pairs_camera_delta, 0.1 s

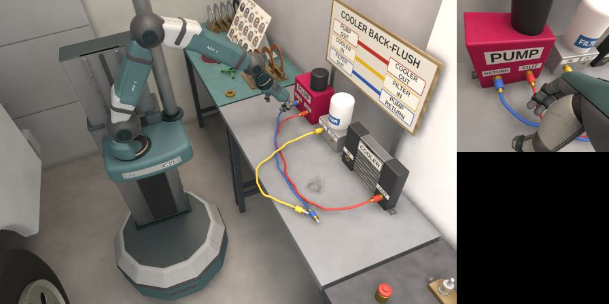R 182 -189 1339, -4 32 95, 90 43 -11, 45, tips 15 17 124, 21 77 126, 4 77 125. Base. Camera 1696, -10 -70 -71

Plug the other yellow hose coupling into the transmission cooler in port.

position x=-17 y=+7 z=-2 rotation rx=-4.2 ry=-3.4 rz=-8.1 grip=+1 thumb thumb_x=+0 thumb_y=+0 thumb_z=+0 index index_x=+0 index_y=+0 index_z=+0 middle middle_x=+0 middle_y=+0 middle_z=+0 | base forward=+0 left=+0 turn_left=+0.0
